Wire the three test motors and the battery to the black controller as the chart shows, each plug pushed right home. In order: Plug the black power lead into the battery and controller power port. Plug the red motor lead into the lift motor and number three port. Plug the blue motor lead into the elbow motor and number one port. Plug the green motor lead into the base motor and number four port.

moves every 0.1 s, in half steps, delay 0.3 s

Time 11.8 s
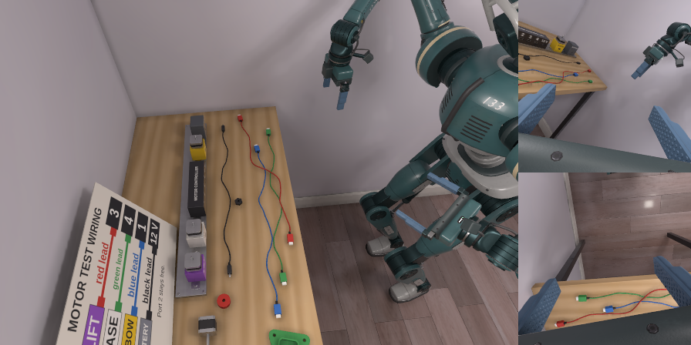C551 R558676473501600500523500403110e606588522 L593669371435507576568459561110e683714340

hold
B501501498
B505505493
B510510485
B515516477
B520520470
B524524463
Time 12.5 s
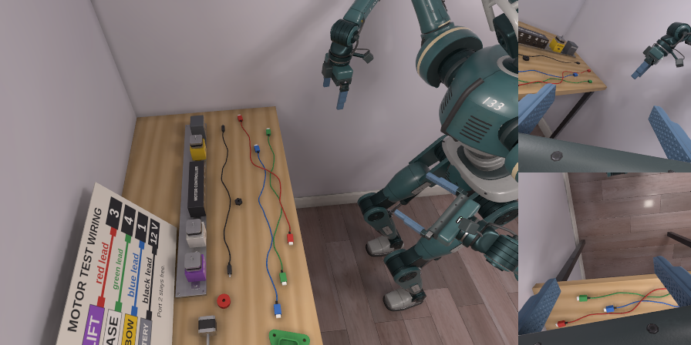C551 R558676473500600500522500402110e606588522 L591669371436507577568460561110e682714339

B528527457
B531531452
B534533449
B537535446
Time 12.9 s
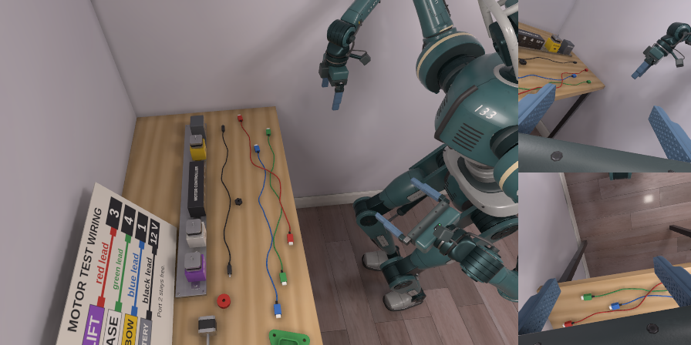C551 R556676473500600500512500401110e607588518 L578669368444507582574459554110e668714329

B538536444
B538536443
B538536443
B537535445
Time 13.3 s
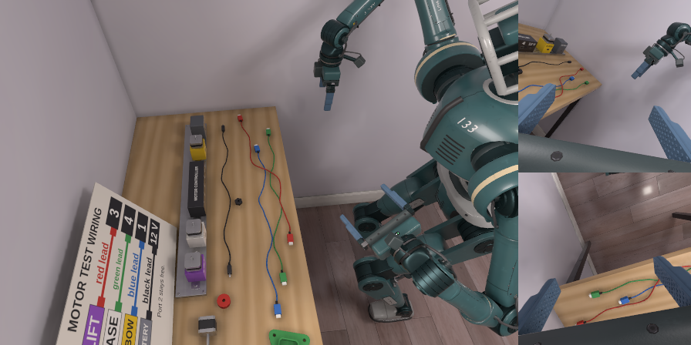C551 R551676473500600500497500400110e609588509 L558669365457507590581459542110e641714314

B535534447
B533531450
B530529455
B526525461
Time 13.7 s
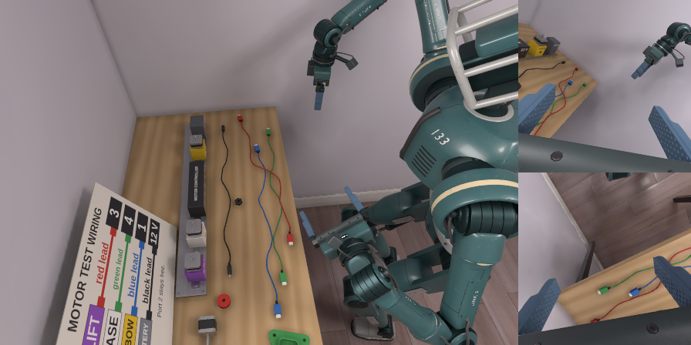C551 R546676474500600500481500402110e610588500 L535669367472507596587459528110e609714302

B521522467
B517517473
B512513480
B507507489
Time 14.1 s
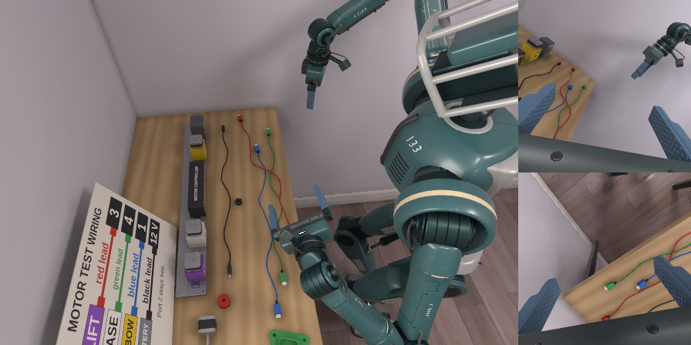C551 R543676475500600500469500405110e609588493 L518669370485507599590459517110e582714297

B503503496
hold
hold
hold
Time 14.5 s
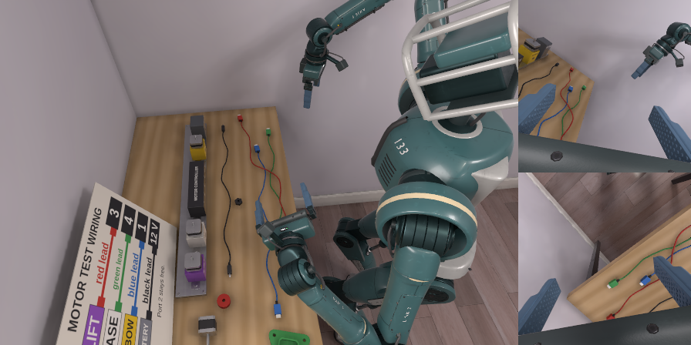C551 R542676475500600500464500407110e608588489 L512669372490507599590459512110e569714295

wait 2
R502500504500502500500
R503500508500506503500e512508513
R507500514499508504500e521516524
R507500519498512506500e527522530
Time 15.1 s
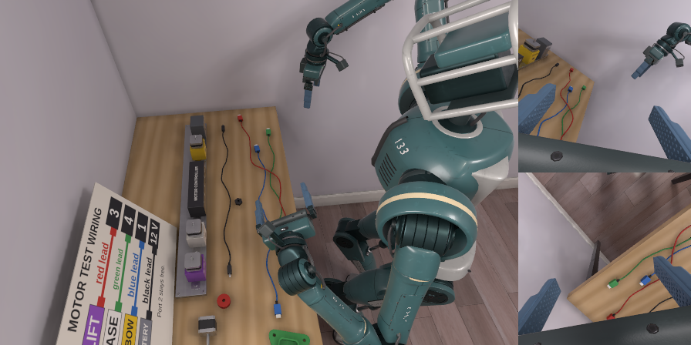C551 R542676475500600500464500407110e608588489 L512669372490507599591459512110e569714295

R509500524499516507500e533528532
R510502528498518509500e541536539
R510504531498520511500e545544543
R512508532497524513500e549552544
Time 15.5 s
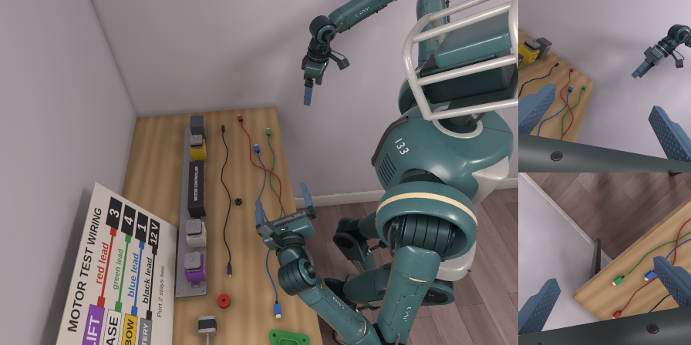C551 R543676479497600499457497410110e612591493 L512669372490507599591459512110e569714295

R511510533495528514500e551562545
R511510533494530516500e552572544
R508512534495532517500e554580542
R506514532494534519500e552588535
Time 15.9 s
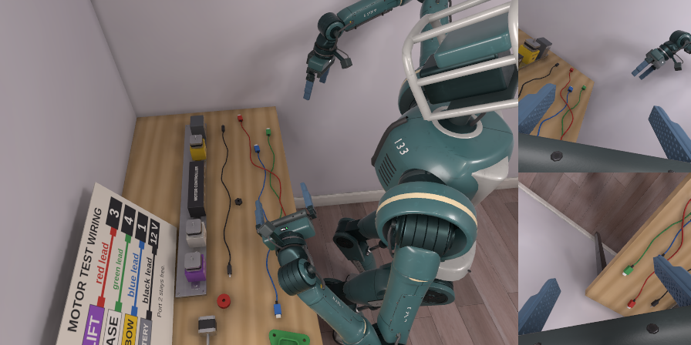C551 R545677485488599498444491418110e621600502 L512669372490507599591459512110e569714295

R503516530493536520500e549594530
R500518527490536520500e547602525
R497516524489538522500e541602517
R496516520487538523500e535608509
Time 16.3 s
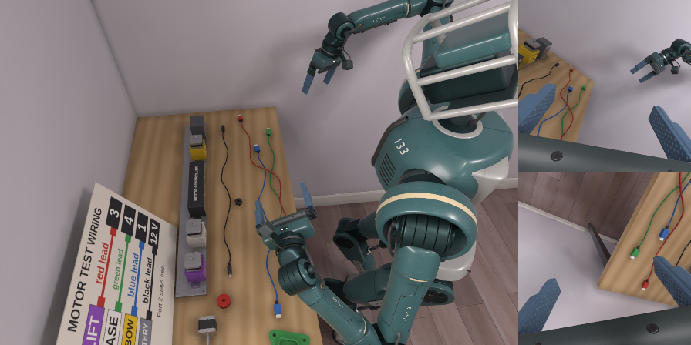C551 R547680492475597498428479434110e632617510 L512669372490507599590459512110e569714295

R494516516487538523500
R490514515486538522500
R489512512484538521500
R491510510484536521500e510596485
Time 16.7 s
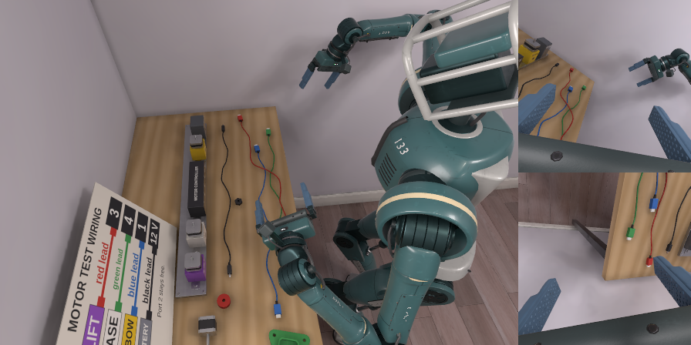C551 R547683497459591499417462458110e641639514 L512669372490507599591459512110e569714295

R491508508484534521500e506596481
R491506508486530519500e503582479
R490504505487526515500e499566480
R493504505488522513500e496556480
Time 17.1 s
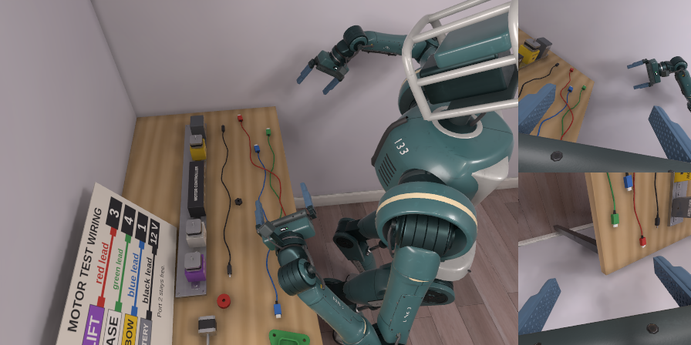C551 R545686499445584502417446486110e645660513 L512669372490507599591459512110e569714295

R495504503489520512500e497546482
R496502502492516509500
R496500502495510506500e495522490
R497500500497504503500
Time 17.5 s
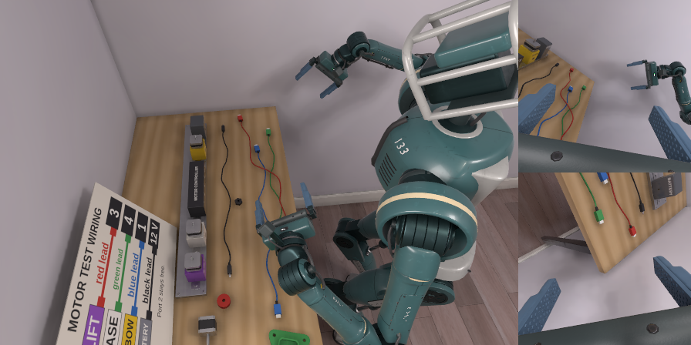C551 R543687500437577505423436507110e645675508 L512669372490507599590459512110e569714295

R499502501499502501500
R500500500
hold
hold
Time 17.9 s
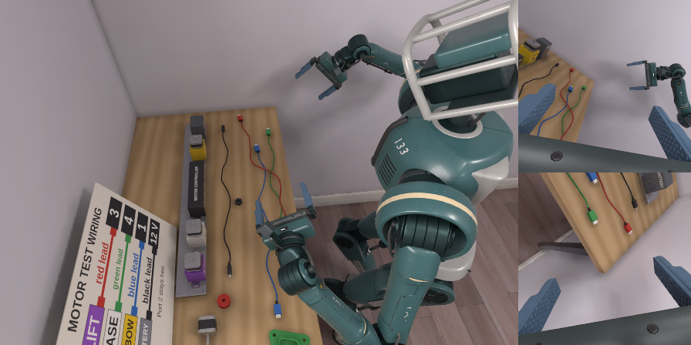C551 R542687500434575507426434514110e644680506 L512669372490507599591459512110e569714295

R487504499493510502460 L485502502489490498460
R474506499486524507460 L469506505477480496460
R465508501482534508460 L456508507470474495460
R460510500478538510460e463514505 L451508507466468494460
R457512500477542511460e453526499 L447508506464466492460
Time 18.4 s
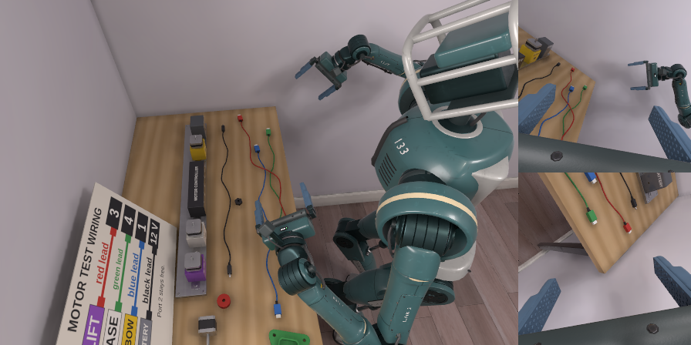C551 R541687500434575507427434518108e644680506 L511669372487510599590459516109e568714294

R456512498477542511460e450536493 L448508505464466492460
R456510498477542511465e443540486 L448508502463464494463e413438487
R457512497477542511500e439546481 L449508500463464494500e407438503
R459512498477542511500 L449508500464464492500
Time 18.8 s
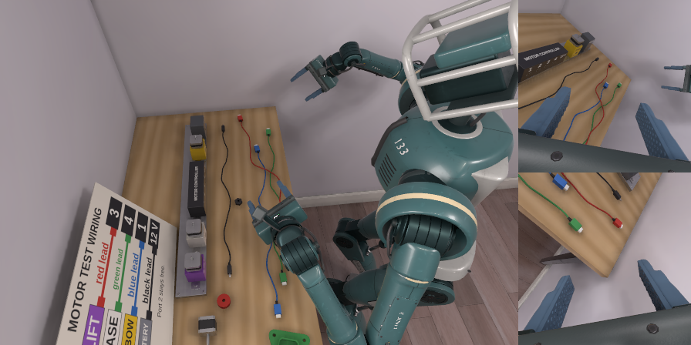C551 R533690500432572515440434546072e636683507 L501671374468534589582462544073e555704286

R459512498477542511500 L450510496465462491500
R457512500477542511500 L454512494467460492500
R459514498477542511500 L458514493470458492500
R459514498477542511500 L464518489474456493500e443466546
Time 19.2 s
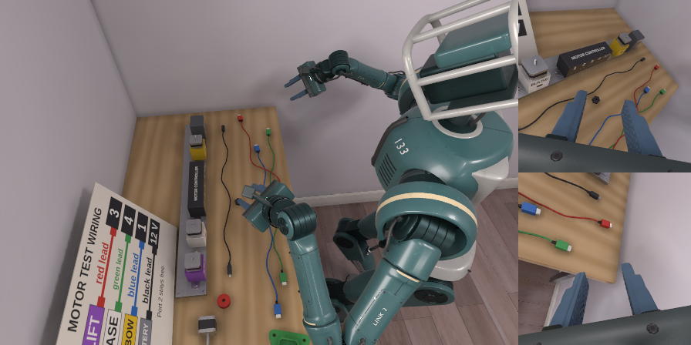C551 R524692500433570524463440571037e624691504 L490673375451557566565474571037e536691286

R459512498477542511500e443520471 L469522486478454491500e454458531
R459512498477542511500e448502486 L473526482483452493500e462456522
R459514498477542511500e453488499 L478530480487452494500e469462520
R459514498477542511500e455484500 L485536478491450498500e477470517
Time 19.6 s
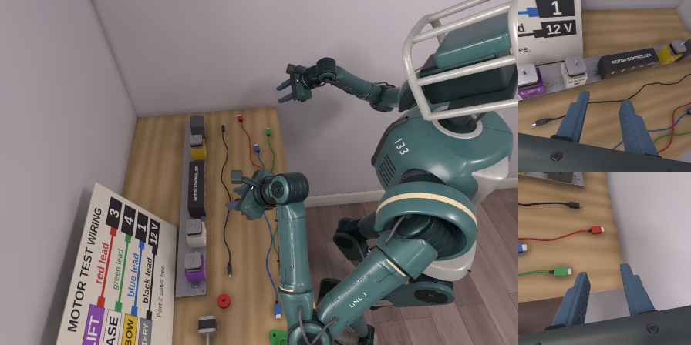C551 R515695500436570532493452588037e610699497 L481676373439572534539489591036e521684296

R460512497477540511500e453482499 L490538475494450498500e481476515
R460514497477540511500e454480497 L493538475497450497500e484476512
R460514497477542511500e453480496 L494540473500448497500e483462507
R457514497475542510500e450476493 L497542473501448499500e480446504
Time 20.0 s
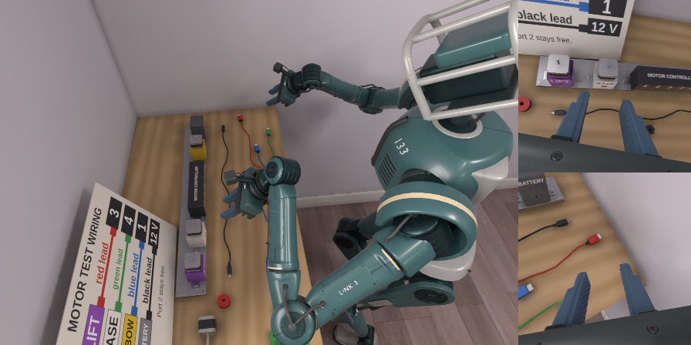C551 R506698499442571540524468592037e600698496 L476683369435576504505498600036e515676300

R451514494477540511500e446474492 L498542472501448499500e480440504
R436516491481536510500e436466488 L500540473501448499500e481444512
R417518488482532508500e427454483 L500540473500448500500e483454517
R404518487488520505500e422444479 L498542475500448500500e486464522
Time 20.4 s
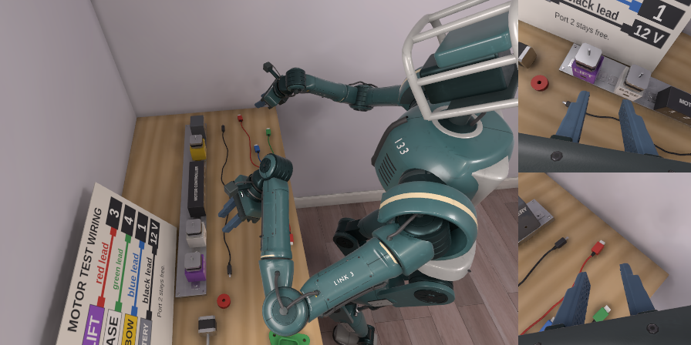C551 R498701499449574544553486584037e590693495 L475691364440577480468500595036e511668302

R401518485495510503500e425438476 L500542476503448500500e489476522
R404522487500506503500e429438469 L501544477503450500500e489488522
R413526493503508503500e434442460 L503550476501452499500e493498520
R438540501506514505500e448460459 L500558476501458499500e494502519
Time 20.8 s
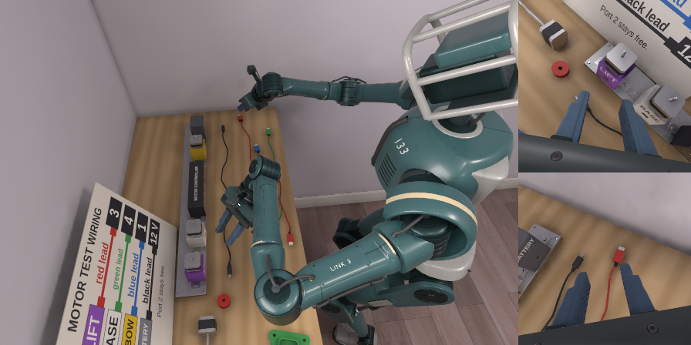C551 R481705497456577546571499570037e575684491 L475700358451577458435500576036e507658306

R465552509506520508500e465480464 L499562477500464500500e494500516
R485552514506520508500e477492472 L499554483500472500500e495498514
R492542512506516505500e483494477 L499542489500478500500e499504510
R496524507 L498524493
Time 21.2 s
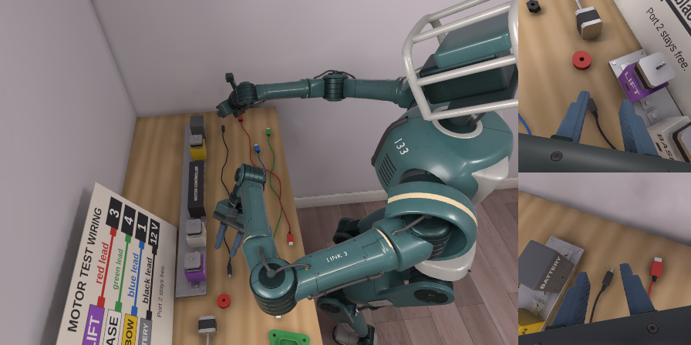C551 R464711496458575551577499564037e561673483 L475710353469577445413500549036e506656310

R499510501501502501500 L500510497501496499500
hold
hold
R500522500 L504518498500502500500
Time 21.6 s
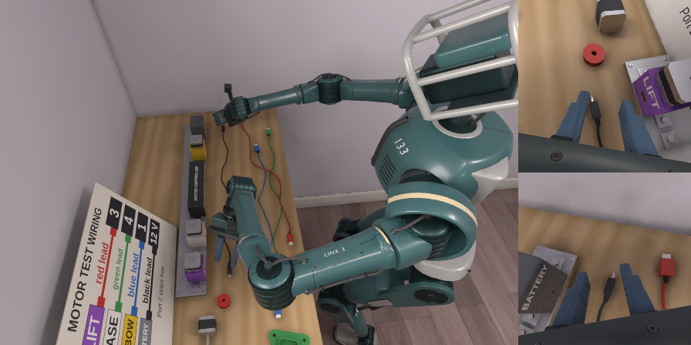C551 R462719499462571559584499555037e557671478 L475719350478577440406500535036e505657312

R497542500e491502486 L508536497
R497554500499502499500e489500479 L508546497500502500500
R496546499e490500478 L504544498
R501542499e493504483 L503538500500502500500
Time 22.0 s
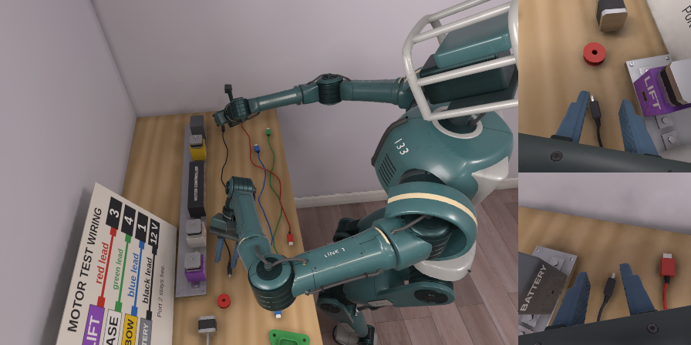C551 R462721499461571559584500555037e557672478 L475721350478578441406500535036e505658312

R500530500e495504488 L500526500
Re497502495 L500514500
R500510500
hold
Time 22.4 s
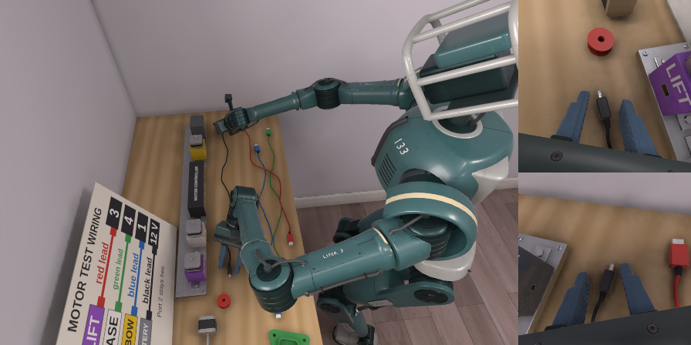C551 R461731499462571559584500554037e555672474 L476730350478578441407500536036e506662313

hold
R500510500500500500463 L500506500500500500464
hold
hold
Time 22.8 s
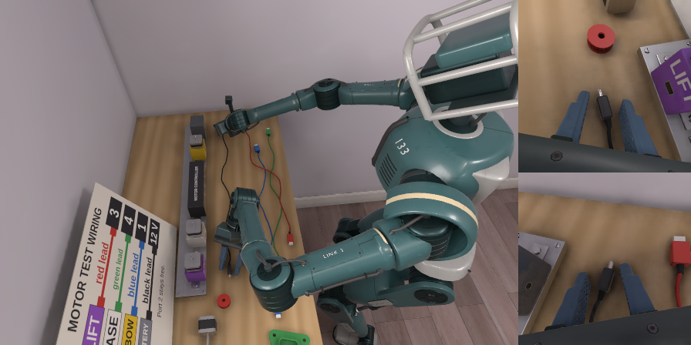C551 R462732499462571560584500554037e554672473 L476731350477577441407500536036e506663313

hold
hold
hold
hold
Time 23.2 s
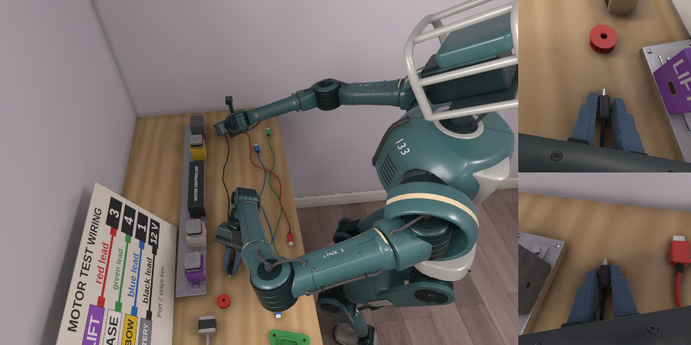C551 R462732498462570560584500554013e554672473 L477731350478577440407501536013e506663313

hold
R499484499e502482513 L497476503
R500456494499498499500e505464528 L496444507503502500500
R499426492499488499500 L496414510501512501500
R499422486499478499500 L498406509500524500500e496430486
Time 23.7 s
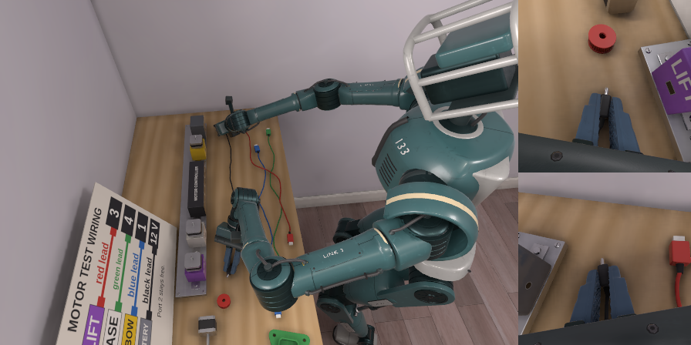C551 R462732499462570560584500554012e554672473 L477731350477577440407500536012e506663313

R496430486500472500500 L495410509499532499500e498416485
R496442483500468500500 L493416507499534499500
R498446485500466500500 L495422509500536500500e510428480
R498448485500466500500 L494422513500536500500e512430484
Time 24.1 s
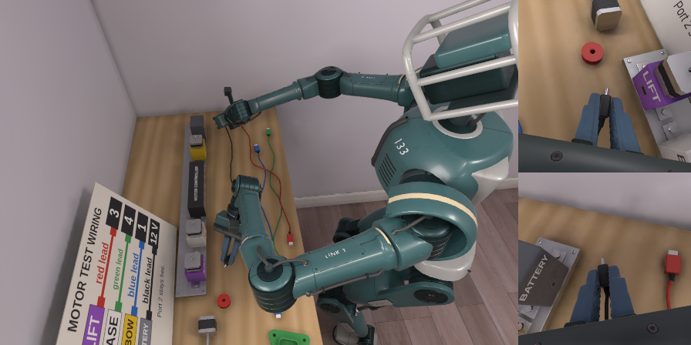C551 R461720497458571556580500561012e556665481 L476716352472578444410499544013e505654311

R498448485500466500500 L498424530500538500500e509444492
R496450483500464500500 L502432549500538500500
R497450482500464500500 L504440573500536500500
R502448480500466500500 L506446593500534500500
